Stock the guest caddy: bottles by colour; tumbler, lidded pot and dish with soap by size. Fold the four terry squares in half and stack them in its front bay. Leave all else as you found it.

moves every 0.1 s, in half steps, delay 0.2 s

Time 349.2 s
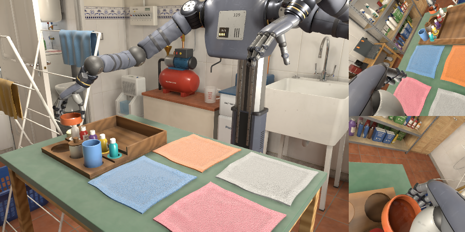C518 R398589527501600500400501494076t515503625i521594626m503594625r487590622l472591609e454540603 L569529472500600500598500518096t515512623i521394624m504394625r487393622l472396602e667510484

R476534479
R483540490
R490542494
R498542499
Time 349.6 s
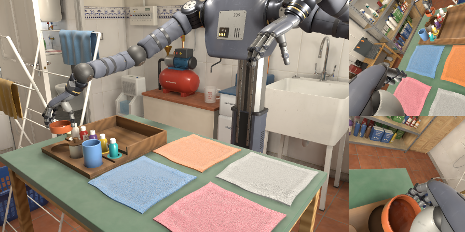C518 R389595519501600500400501497076t515503625i521594626m503594625r487590622l472591609e456538589 L569529472500600500598500518096t515512623i521394624m504394625r487393622l472396602e667510484

R500542500
R500542500
R501536502
R501526502
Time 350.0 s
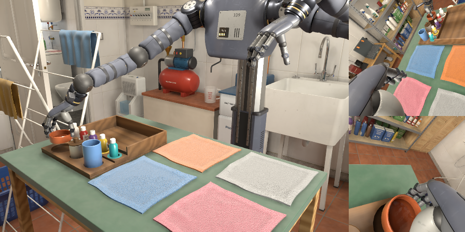C518 R389605518500600500400500497076t515503625i521594626m503594625r487590622l472591609e459539584 L569529472500600500598500518096t515512623i521394624m504394625r487393622l472396602e667510484

R501516502
R500506500
hold
Rt499518500m501492500
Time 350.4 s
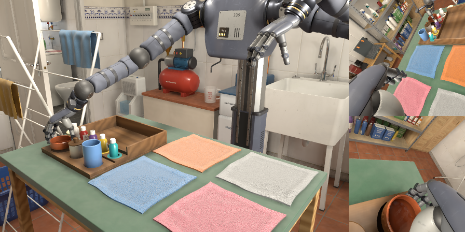C518 R389611518500600500400500497076t515503625i521594626m503594625r487590622l472591609e461540581 L569529472500600500598500518096t515512623i521394624m504394625r487393622l472396602e667510484

hold
hold
R500500500
R502502499
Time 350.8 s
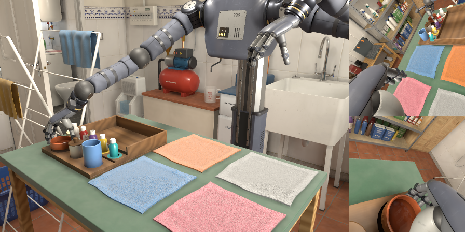C518 R389611518500600500400500497077t515503625i521594626m504594625r487590622l472591609e461540581 L569529472500600500598500518096t515512623i521394624m504394625r487393622l472396602e667510484

R504504499
R504506501
R502510501t501518500
R500512500
